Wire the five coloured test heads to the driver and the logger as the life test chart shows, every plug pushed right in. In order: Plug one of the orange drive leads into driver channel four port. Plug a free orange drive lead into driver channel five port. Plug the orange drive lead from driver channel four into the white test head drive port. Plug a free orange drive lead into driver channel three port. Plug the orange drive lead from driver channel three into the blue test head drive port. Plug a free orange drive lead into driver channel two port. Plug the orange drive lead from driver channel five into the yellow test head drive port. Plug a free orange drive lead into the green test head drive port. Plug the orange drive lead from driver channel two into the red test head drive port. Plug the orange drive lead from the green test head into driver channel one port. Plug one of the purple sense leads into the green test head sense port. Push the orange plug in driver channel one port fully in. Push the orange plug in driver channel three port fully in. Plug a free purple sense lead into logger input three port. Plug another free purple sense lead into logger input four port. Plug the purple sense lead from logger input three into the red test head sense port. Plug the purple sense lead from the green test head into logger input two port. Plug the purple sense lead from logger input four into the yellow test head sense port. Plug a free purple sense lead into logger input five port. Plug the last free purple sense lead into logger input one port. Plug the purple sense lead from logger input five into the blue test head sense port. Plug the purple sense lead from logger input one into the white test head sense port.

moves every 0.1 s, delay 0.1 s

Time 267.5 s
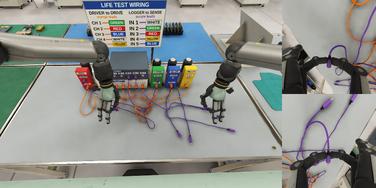C553 R583647341485594470526474407005t500486629i523578645m500509630r477585643e619546301 L462643336509595469536525590006t500513629i523422645m500490631r477422645e403542316 E498553

R491494516497529500500 L504493516497467501500
R491495517498529501500 L504494516497467500500
R492496517498530501500 L503495516497467499500
R492496517497530501500 L504494516498466499500
R491496517497529501500 L504495516498467499500
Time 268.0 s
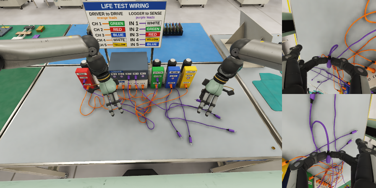C553 R578646351469593478472469409005t500486629i523578645m500509630r477585643e620550300 L465641346527593475476532592006t500513629i523422645m500490631r477422645e397548313 E498553

R492497517498529501500 L503495516497467498500
R493498517498529502500 L503496516497467498500
R493499517498530503500 L503497517498467498500e489508493
R494500518499530502500 L503499517498467498500
R495501518499529502500 L502500517499467497500
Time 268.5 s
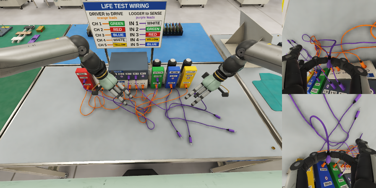C553 R574646361458590494429463440005t500486629i523578645m500509630r477585643e623555297 L467639357541591493427537558006t500513629i523422645m500490631r477422645e389554309 E498553

R495503518499529503500 L501502517499467497500
R496505523499527503500 L500504520499468497500
R497506528500522502500 L500506524500471497500
R497505528500513501500 L500506528500480498500
R497503524501505501500 L500504529500491499500
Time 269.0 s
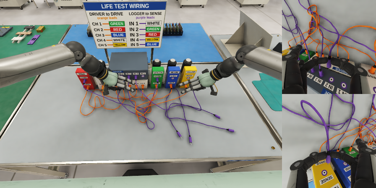C553 R572648375455589513411458479005t500486629i523578645m500509630r477585643e624560296 L468642370543589516410542508006t500513629i523422645m500490631r477422645e386561306 E498553

R498501517501501500500 L499501522501497500500t500485490m500524483r500501501
R499499509 L499500512t500489492i500502501m500519487r500502501
R499497503 L499498504t500492495i500503502m500514492r500503502
R499498499 Li500502501r500502501
Li500500499r500500499
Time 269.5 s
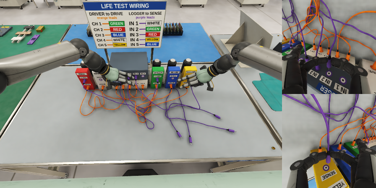C553 R571649382455588515411458481005t500486629i523578645m500509630r477585643e619561301 L468642378543589518410543503006t500513629i523424646m500490631r477424646e390562309 E498553

Li500499499r500499499
hold
hold
hold
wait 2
L500499498
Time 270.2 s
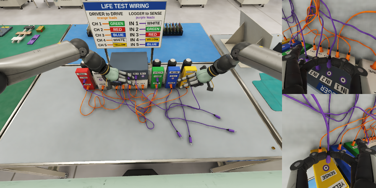C553 R571649382455588515411458481005t500486629i523578645m500509630r477585643e619561301 L468642378542589518410543504006t500514629i523423645m500490631r477424645e390562309 E498553

hold
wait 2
R500499502498502500500 L499499502498499500500
R500500505497504500500 L499499505497499500500
R500501507497504500500 L499500508498499500500
R500500506497503500500 L499500509498499500500
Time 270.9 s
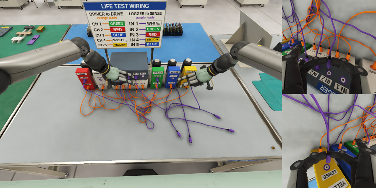C553 R571649384456589514411458484005t500486629i523578645m500509630r477585643e617561303 L468642379542589516410543502006t500514629i523423645m500490631r477424645e392562310 E498553

R499499506 L499499508
R499499505 L499498506
R499499504500500499500 L499499504
R500498504 L499499503
R499497504 L499499504
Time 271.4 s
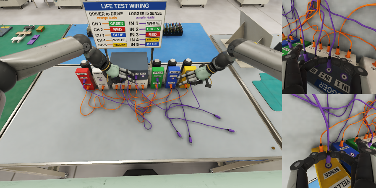C553 R572650387456589512410458488005t500486629i523578645m500509630r477585643e613561306 L468643384542589515410543500006t500514629i523423645m500490631r477424645e396562312 E498553

R500497505 L499499506501501500500
R500498507 L499498507503504501500
R499498510 L499498509504507502500t500490494i500499500m500516491r500499500
R499498511501500500500 L499498510503506501500t500489492m500518488
R499497512502499500500 L499498512502503500500t500487491m500520487
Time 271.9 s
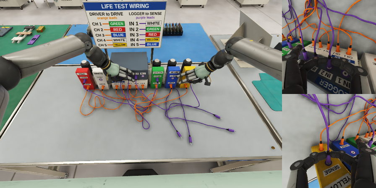C553 R572649390457589512410458488005t500486629i523578645m500509630r477585643e609561310 L468643387542590515409541507006t500514629i523423645m500490631r477423645e399561315 E498553

R499497511 L500498512t500485489m500522484
R499497510 L500498510501501500500t500484488m500524482
R499497510 L499497510m500526480
L499497509
R499497506 L500498506
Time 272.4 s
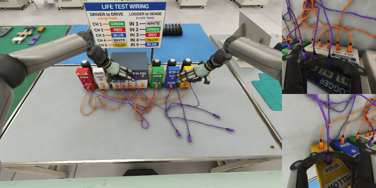C553 R572649393457589512410458487005t500486629i523578645m500509630r477585643e606562314 L468643390542590514409541510006t500514629i523422645m500490631r477422645e402561317 E498553

R499497502 L500498502e497496500
R499498499 L500498499
R499498497 L500498497
L500498497
R499498498
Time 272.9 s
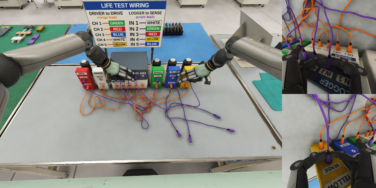C553 R572649391457589513410458487005t500486629i523578645m500509630r477585643e610561310 L468642388542590515409541510006t500514629i523422645m500490631r477422645e399559315 E498553

hold
hold
Rt500508495m500486492r500502499 Lt500491495m500514492
Rt500500499m500499500r500501500 Lt500500499m500501500
Rt500499500m500500501 Lt500501500m500499500
Rm500501500
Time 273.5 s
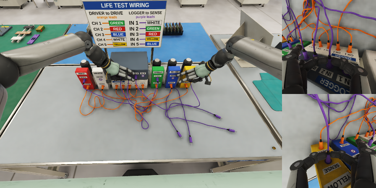C553 R572648390456589513410458487006t500485629i523578645m500509631r477585642e610561309 L468642387542589515409541510006t500514630i523422645m500490631r477422645e399559314 E498553

Rt500499500r500499500 Lt500501500
Ri500502499m500501499r500501500 Lm500499500
Rt500495499i500505498m500506499r500502499 Lt500505499i500498499m500495499r500498499
Rt500491500i500514492m500511499r500510494 Lt500509499i500487493m500490499r500487493
Rt500493500i500514492m500509500r500510493 Lt500507499i500486492r500484491
Rt500497500i500513491m500504500r500507495 Lt500503500i500486492m500495500r500482488
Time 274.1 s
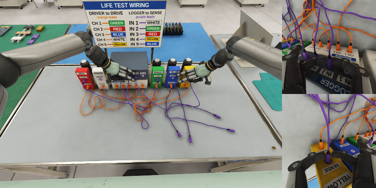C553 R572648391456589513410458487017t500481629i523583643m500515630r477588640e610561309 L468642387542589515409541511016t500519629i523419644m500485631r477419644e399559314 E498553

Rt500501500i500513491r500510492 Li500487491m500499500r500487491
Ri500510492 Lt500499500i500489492r500491493
R501496496r500507494 L499498498r500495496
R503491491i500503497 L498496496i500496496r500497498
R506485481 L497493492
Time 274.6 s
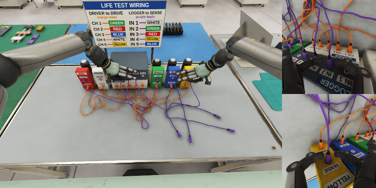C553 R572648390456589513410458487023t500479629i523601631m500520630r477600632e611561308 L468641387542590515409541511024t500522629i523399631m500480630r477400631e399559314 E498553

R507481469i500501499r500502498e526490478 L496490488
R508482458499504499500e532490467 L496487483
R506485450500511498500r500502498 L496486478500500501500i500498498r500498498
R507491450500518497500r500503497 L497487472500500503500r500498498
R510497457500525496500 L499488467501500504500i500498498
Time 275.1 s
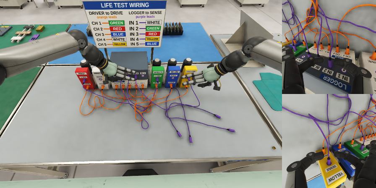C553 R576640372460590516409460494023t500479629i523602629m500520630r477600631e628556290 L466636380541590515409540511024t500522629i523402633m500480630r477399631e392556310 E498553

R514502464499528495500 L499491465501500505500
R518505467499529495500 L499494464500500506500i500498498
R520507469498530495500 L496497464500500506500r500497497e491491494
R522508470497530495500 L492499463500500506500e490492493
R524509472497529495500 L486501464500500506500i500496496
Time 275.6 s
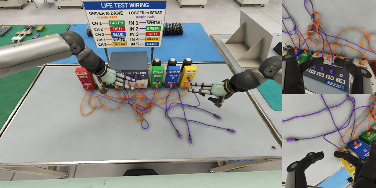C553 R586641353481593531415468543023t500479629i523602629m500520630r477600631e638556270 L465632361532593517405530511024t500522629i523405635m500480630r477399631e384553305 E498553

R525510473497530495500 L481504467501500506500
R525511473496530496500 L477507470501500507500i500495496
R526511475495530496500 L474508473500500507500
R527512476495530496500 L474510476500500506500
R527513476495530497500 L476513478500500506500i500496496
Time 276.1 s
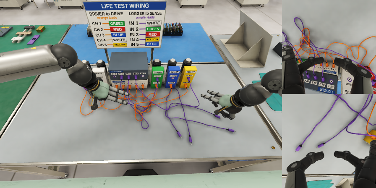C553 R601648339506596528451478584023t500479629i523602629m500520630r477600631e640556264 L454635345520596519402518511024t500522629i523402634m500480630r477399631e376553298 E498553

R526515476495530498500 L480516482500500505500i500496497
R526517476494529498500 L485517486500500503500
R524519478495523499500 L490516491
R520521482497515499500 L494513494
R514520486499507499500 L496510496
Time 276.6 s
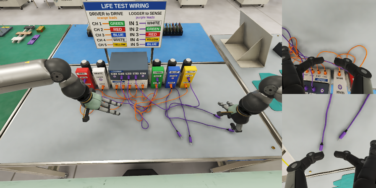C553 R616657326520597511500488599023t500479629i523602629m500520630r477600631e640558263 L445644336513597519401511511024t500522629i523398630m500480630r477399631e371556292 E498553

R507516492500502500500 L498507498
R502509497 L500504499
R500503499500500500500
hold
hold
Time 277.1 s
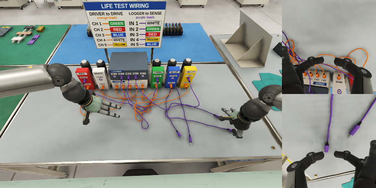C553 R620665322522597509507490599023t500479629i523602629m500520630r477600631e640559263 L444648335513597519401511511024t500522629i523398629m500480630r477399631e370558292 E498553

L499499499
R499502498
R498508498500501500500
R499513499500502500500
R499515499
R500514498
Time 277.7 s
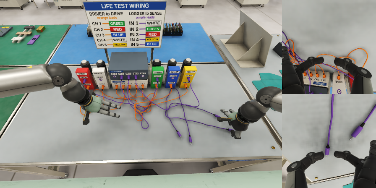C553 R620669322522597508508490599023t500479629i523602629m500520630r477600631e640560264 L444648336513597519401511511024t500522629i523398629m500480630r477399631e370558292 E498553

R499511499501500500500
R500506499
R500502499
hold
hold
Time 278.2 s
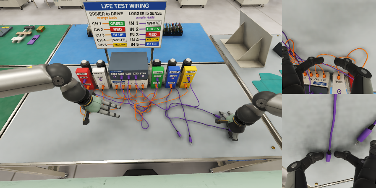C553 R620674322522597508509489599023t500479628i523602629m500520630r477600631e639562265 L444648336513597519401511511024t500522629i523398629m500480630r477399631e371558292 E498553

Rt500502501m500497500r500502498
Rt500504501m500495500
hold
Rt500503501m500495500
Rt500502501m500495500
Rt500502501m500495500
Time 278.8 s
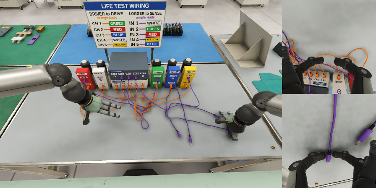C553 R620674322522597508509490599014t500483628i523602629m500515630r477600632e639562265 L444648336513597519401511511024t500522629i523398629m500480630r477399631e371558292 E498553

Rt500503501m500495500
Rt500498501m500499500
Rt500501499i500498502m500496497r500502498
Rt500503497i500496504m500491494r500499501
Rt500506497i500494505m500489493r500495504
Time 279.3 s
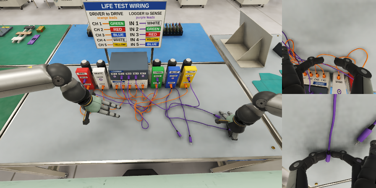C553 R620674322522597508509489599009t500484628i523602629m500511631r477599632e639562265 L444648336513597519401511511024t500522629i523398629m500480630r477399631e371558292 E498553

Ri500494505m500490495r500494505
R499497499t500507498i500494505r500493505
R499494499i500494505
R500489500i500493505m500492497r500496503
R500485500t500504498m500495498r500495503
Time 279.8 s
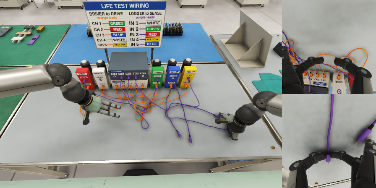C553 R620673322522597509509489599006t500485628i523595636m500509629r477591638e639562265 L444648336513597519401511511024t500522629i523398629m500480630r477399631e370558292 E498553

R499483499t500503499m500496499
R499482498i500497502m500495498r500499501
R500483499i500497502r500498501
R499486500t500503498
R499492499i500499500r500499500
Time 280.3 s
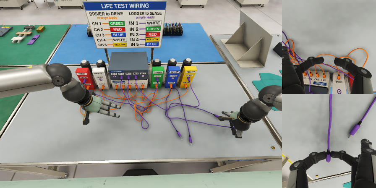C553 R620664322522597509509489599007t500485629i523588641m500510631r477588641e640559262 L444648336513597519401511511024t500522629i523398629m500480630r477399631e370558292 E498553

R500496499r500499500
Rr500498501
Ri500497501r500497502
hold
R498496499t500505497i500496502m500492495r500499500
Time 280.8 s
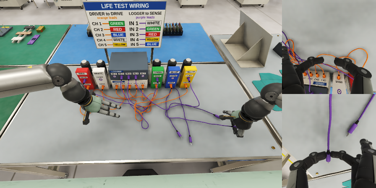C553 R620662322522597509509489599007t500485629i523585641m500510631r477584643e640558261 L444648336513597519401511511024t500522629i523398629m500480630r477399631e370558292 E498553

R497489498t500507496i500497502m500489493
R491481500i500496502r500499500
R481474502t500508496m500488494r500496501
R468472506500498500500t500509495i500497501m500487493r500496502e496496521
R457474511501494500500
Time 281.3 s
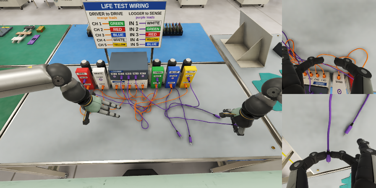C553 R615655323521597509509489599006t500486628i523580644m500510630r477581643e640557262 L444648336513597519401511511024t500522629i523398629m500480630r477399631e370558292 E498553

R451478514502488499500t500510494m500485491
R449484513503482500500i500499501m500486492r500498501e486498535
R450487514504479500500t500508495m500488494e487491534
R451489514504478501500m500487493e485485534
R450490514504477501500m500488493e483484532 Le501497502
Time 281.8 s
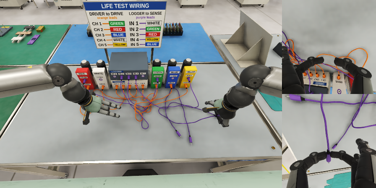C553 R590644330518597519483484597006t500486629i523578645m500510630r477578645e635555279 L444648335513597519401511511024t500522629i523398629m500480630r477399631e371558292 E498553

R451491515504476502500t500509494m500486492e481482533
R452493515503476502500t500509495m500487493e481487529
R452494515503477503500t500509494m500486492e482492525
R452495515504477503500t500509495m500487493r500499500
R451494516504477503500t500509494m500486492
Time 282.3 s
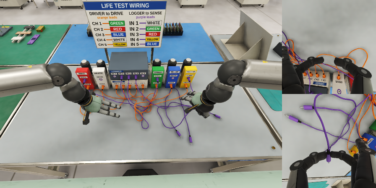C553 R563640338504595530444477579006t500486629i523577646m500509630r477577645e625547295 L444647335513597519401511511024t500522629i523398629m500480630r477399631e371557292 E498553

R452495516503477504500t500509495m500487493
R452495516503477504500t500508495m500489494r500501500
R452495517503477504500t500509494m500486492
R452496518502477505500t500511493i500500499m500484490
R453497519502477505500t500513492m500481488
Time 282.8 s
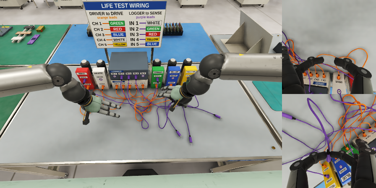C553 R535638348484593534417469546006t500486629i523577646m500509630r477577645e615548306 L444647335513597519401511511024t500522629i523398629m500480630r477399631e371557292 E498553

R454497520502477505500t500514491m500479486
R454499522501476505500t500513491m500480487
R456501524501477505500t500514490m500479486
R462506530501480505500t500515489m500477484e470506518
R473511537501484504500t500516488m500476482e468506518 Le501501501
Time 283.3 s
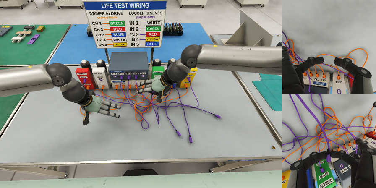C553 R509637360464590523408461505006t500486629i523577645m500510631r477577645e602552316 L444647335513597519401511511024t500522629i523398629m500480630r477399631e371557292 E498553

R483512539500489502500
R491509532500495501500
R496504524501498501500t500515490m500478485
R500500514t500513491i500500501m500480487
R501499507t500510493i500497502m500485491r500497501 L501499498501501501500
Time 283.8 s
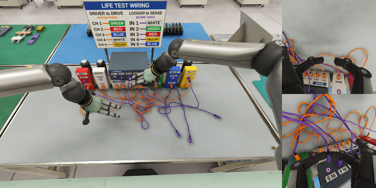C553 R499643378457589516410458489006t500486629i523577645m500510631r477577645e588554323 L444648335513597519401511511024t500522629i523398629m500480630r477399631e371557291 E498553

R501499502t500508495i500498501m500489494r500498501
Ri500499500r500499500 L501499499500500500500
Rr500501499
hold
hold
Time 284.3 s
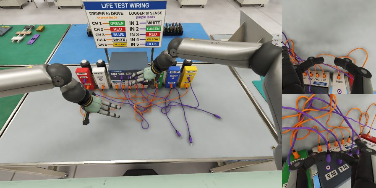C553 R499643380456589516410458488006t500486629i523576646m500510631r477576646e586555323 L444647335513597519401511512024t500522629i523398629m500480630r477399631e371557292 E498553

R501499499
hold
R502499499
hold
R502499499i500501500r500501500
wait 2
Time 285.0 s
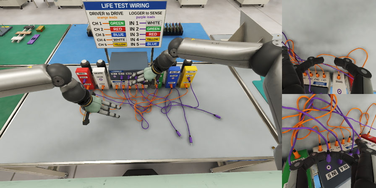C553 R500643380456589517410458489006t500486629i523576645m500510631r477577645e587555323 L444647335513597519401511512024t500522629i523398629m500480630r477399631e371557292 E498553

R500499502499501500500
R499499505498502500500
R499499507498502500500
R499499507498502500500
R500499507
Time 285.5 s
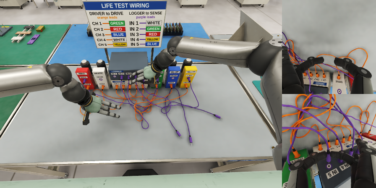C553 R499642383457589515410458491006t500486629i523577645m500510631r477578645e584555324 L444647335513597519401511512024t500522629i523398629m500480630r477399631e371557292 E498553

R501499506
R501499504
R501499504
R500499504
R501499505
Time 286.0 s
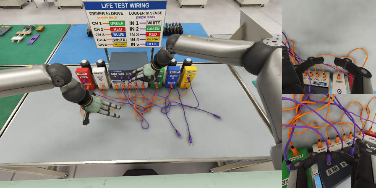C553 R499642386457589515410458493006t500486629i523577645m500510631r477578645e582555325 L444647335513597519401511512024t500522629i523398629m500480630r477399631e371557292 E498553

R501498506502498499500t500509494m500488493
R501498508503495499500t500510493m500485491
R500498508503494499500t500512492m500483489
R500497510503495499500t500513491m500480487
R501497510t500515489m500478485 L500500500
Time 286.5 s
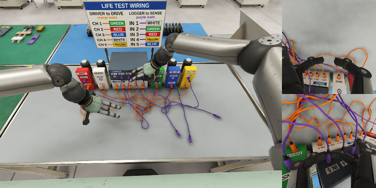C553 R499643389458589514410459486006t500486629i523577645m500510630r477578645e579554326 L444647335513597519401511512024t500522629i523398629m500480630r477399631e371557292 E498553

R500497509t500516488m500476483
hold
Rt500515490m500476482
R501497504
R501497502
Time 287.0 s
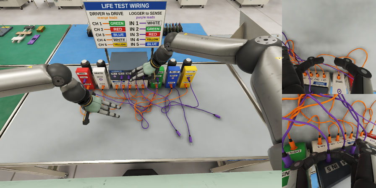C553 R499643390458590514410460484005t500486628i523577645m500509630r477578645e577554327 L444647336513597519401511512024t500522629i523398629m500480630r477399631e371557292 E498553

R500497500
R500498498
R500498498
hold
hold
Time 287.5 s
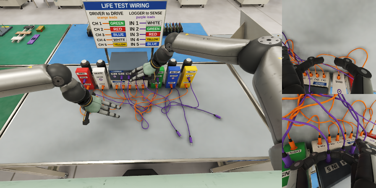C553 R499643389458589515410460484005t500486629i523577645m500509630r477578645e579554326 L444648335513597519401511512024t500522629i523398629m500480630r477399631e371557291 E498553

hold
Rt500512492m500481487
Rt500504497m500493496
Rt500499500m500499500
Rm500501500
Rt500499500
Rm500501500
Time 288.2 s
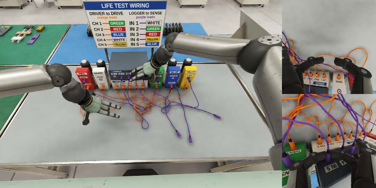C553 R499642389458589515410460484008t500484629i523577645m500510631r477578645e579554326 L444648335513597519401511512024t500522629i523398629m500480630r477399631e371557292 E498553

Rt500497499m500503499
Rt500493500i500508496m500508499r500508496
Rt500492500i500515492m500509500r500516491
R501499498t500496500i500517491m500506500r500517490
Rt500499500i500515490r500515490
Rt500501500i500511492r500510492
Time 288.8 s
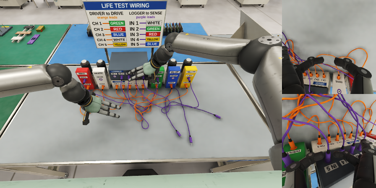C553 R499642389458589515410460484023t500478629i523590639m500519630r477591638e579554326 L444648335513597519401511512024t500522629i523398629m500480630r477399631e371557291 E498553

R501498498i500508493r500507494 L502499499
R503494494 L508499497500501500500
R506489488i500502498r500503498e510491497 L515500495500504500500
R510484476i500502498 L524501493500511500500
R513481464 L530501492500518500500
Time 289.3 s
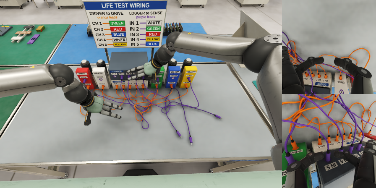C553 R500640387458589515410460484023t500478629i523599633m500519630r477602629e582552325 L447648334514597519402511514024t500522629i523398629m500480630r477399631e373558293 E498553

R514483454500505499500 L532500491500524500500
R516487449500513498500 L531501491500529500500
R522493455500521497500i500503498e529495484 L530501492500532500500e519500517
R529498466499526496500e522495487 L529501493500532500500e520496518
R534502474499528496500i500504496e517498489 L529501493500532500500
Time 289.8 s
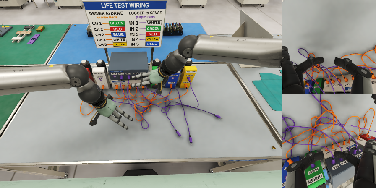C553 R509632364464590523407462501023t500479629i523598633m500519630r477603629e600548317 L464649330520597511419511558024t500522629i523397629m500480630r477399631e381559303 E498553

R537503480498529496500e513497491 L529501493500532500500
R539504483498529496500 L530501493500532499500
R540505485498530495500 L530501492500532499500
R540505487497530496500 L529501492500531500500
R540505489496529496500e502495498 L528501493500531500500
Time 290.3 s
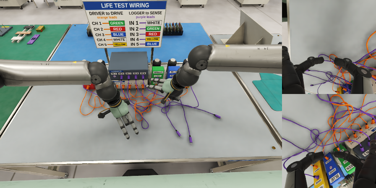C553 R530635354487593535420469551023t500479629i523602629m500519630r477603629e608546312 L480650326523597497468511594024t500522629i523397629m500480630r477399631e395558312 E498553

R541506490496529496500e500487499 L529501492500532500500
R540506491496530497500e499484499 L529501492500532500500
R540506492496530498500e501485497 L529501492500532500500
R541507491496530498500e503493496 L529502492500532500500
R540508492496529498500e503492496 L529501493501531499500
